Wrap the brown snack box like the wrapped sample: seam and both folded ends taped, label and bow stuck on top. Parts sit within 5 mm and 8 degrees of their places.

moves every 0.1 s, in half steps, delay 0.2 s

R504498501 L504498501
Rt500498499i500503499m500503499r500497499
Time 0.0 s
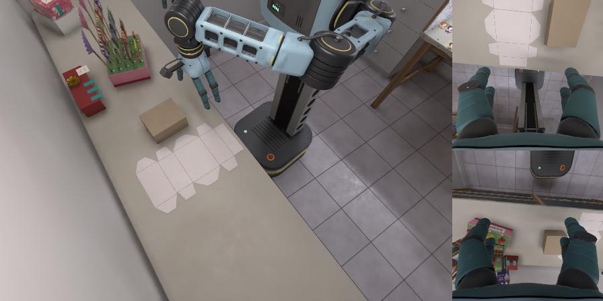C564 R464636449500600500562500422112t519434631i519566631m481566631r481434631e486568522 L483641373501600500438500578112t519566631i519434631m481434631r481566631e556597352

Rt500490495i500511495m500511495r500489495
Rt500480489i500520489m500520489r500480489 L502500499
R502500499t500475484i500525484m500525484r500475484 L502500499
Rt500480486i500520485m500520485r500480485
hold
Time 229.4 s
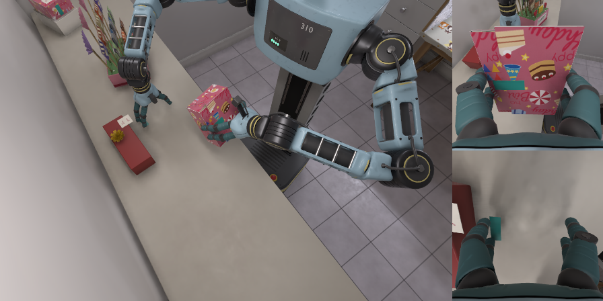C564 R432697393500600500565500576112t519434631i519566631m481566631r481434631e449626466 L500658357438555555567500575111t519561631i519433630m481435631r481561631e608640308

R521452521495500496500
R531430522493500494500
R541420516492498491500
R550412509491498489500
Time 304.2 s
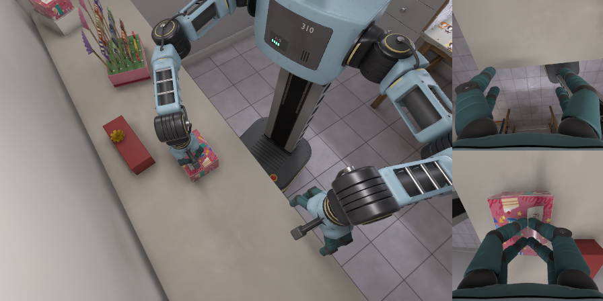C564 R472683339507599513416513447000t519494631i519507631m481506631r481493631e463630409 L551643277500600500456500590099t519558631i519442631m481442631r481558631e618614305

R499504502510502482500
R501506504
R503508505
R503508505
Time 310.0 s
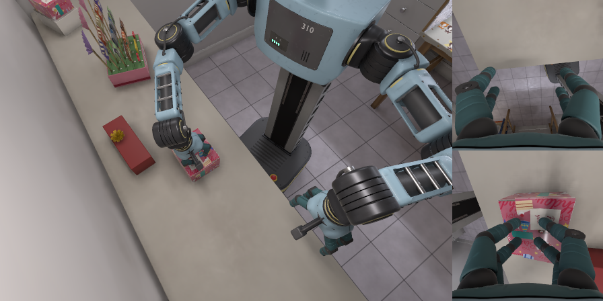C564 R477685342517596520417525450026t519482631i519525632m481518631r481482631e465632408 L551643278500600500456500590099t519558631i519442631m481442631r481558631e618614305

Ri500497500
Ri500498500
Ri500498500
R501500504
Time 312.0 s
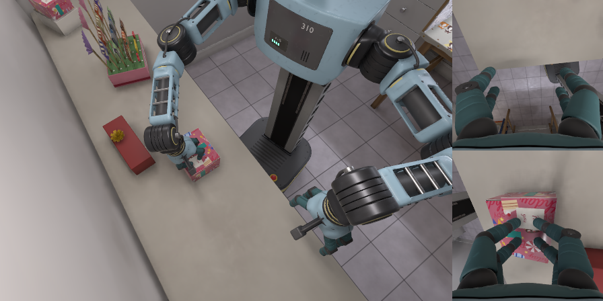C564 R473686339518596521417526450019t519482631i519518631m481518631r481482631e468631404 L551643277500600500456500590099t519558631i519442631m481442631r481558631e618614305

R534524527i500498499
R516532515
hold
hold
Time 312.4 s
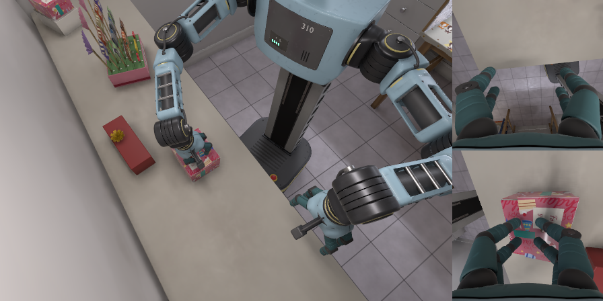C564 R479686343517596521417526450020t519482631i519519632m481518631r481482631e465632408 L551642278500600500456500590099t519558631i519442631m481442631r481558631e618614305

hold
R505498506i500504502
R506480508i500505502
R496462501497498503500t500498500i500508502m500502500r500498500
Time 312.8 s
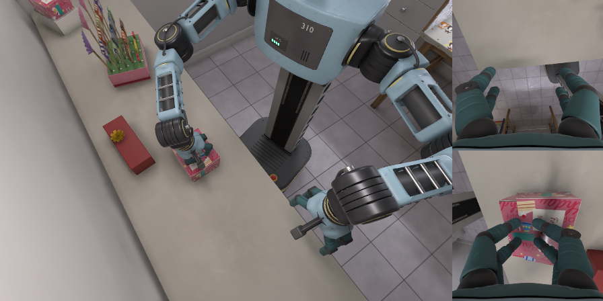C564 R479687343517596520417525450016t519482631i519515629m481518631r481482631e464633408 L551643278500600500456500590099t519558631i519442631m481442631r481558631e618614305

R474452488489498509500
R463454483481498513500t500490500i500510500m500510500r500490500
R470466487479498515500
R483474493476498516500i500505500e481494521
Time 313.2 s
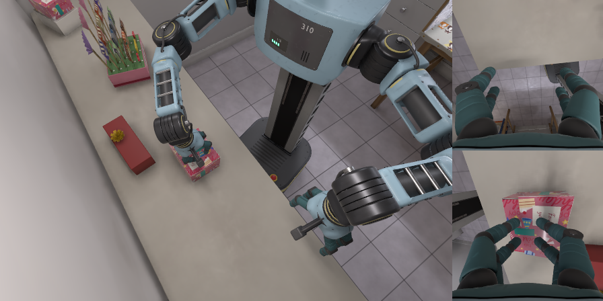C564 R477682342515597517417522449025t519480631i519522631m481519631r481480631e463631409 L551643277500600500456500590099t519558631i519442631m481442631r481558631e618614305

R490480499478500517500e482502526
R496484501481500513500
hold
hold
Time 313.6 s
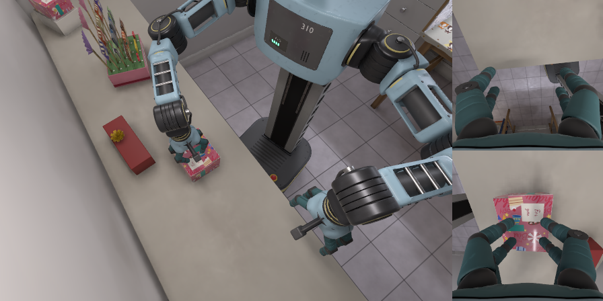C564 R474677340506600505416508446039t519472631i519528631m481528631r481472631e460629412 L551643277500600500456500590099t519558631i519442631m481442631r481558631e618614305

R499498502
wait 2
Rt500496501i500504501m500504501r500497501
Rt500479502i500521502m500521502r500479502
Rt500455496i500545495m500545496r500455495
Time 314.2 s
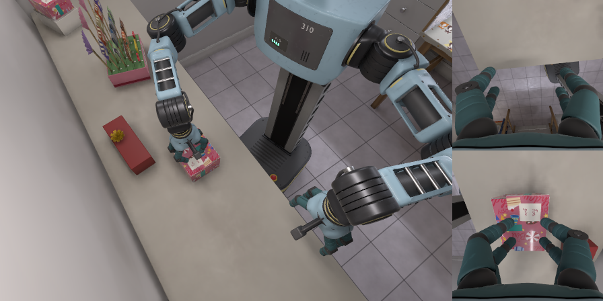C564 R473677339503600502416504446040t519472631i519528631m481528631r481472631e459629414 L551643277500600500456500590099t519558631i519442631m481442631r481558631e618614305

Rt500447486i500555486m500556485r500445486
Rt500455481i500550479m500550479r500450479
Rt500473483m500531482
Rt500487491
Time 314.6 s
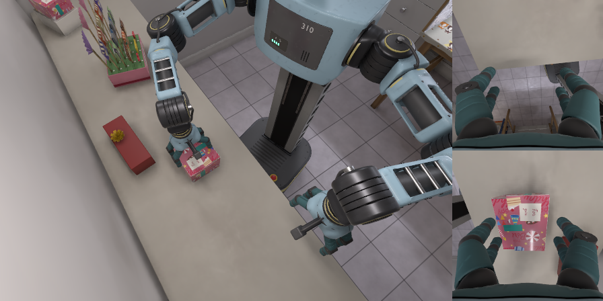C564 R473677339503600502416504446112t519433629i519563631m481564631r481437630e459629414 L551643277500600500456500590099t519558631i519442631m481442631r481558631e618614305

hold
Rr500498498
R500510515498500501500t500513509i500487509m500487509r500513508
R499532531496500505500
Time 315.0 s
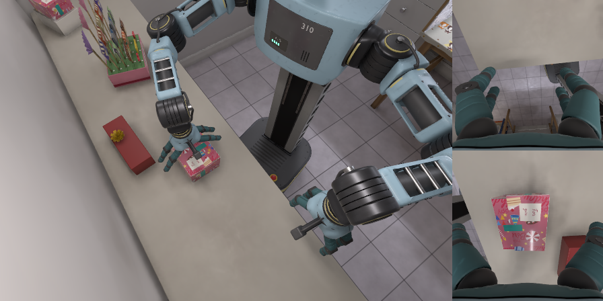C564 R473677339503600502416504446112t519406613i519593614m481593614r481406613e459629414 L551643277500600500456500590099t519558631i519442631m481442631r481558631e618614305

R500548542496500507500i500487508m500487508r500513508
R499552544t500502501i500497502m500496502r500505503
R501546532t500502500i500498501m500497501r500504502
R501540519t500502501i500498501m500498501
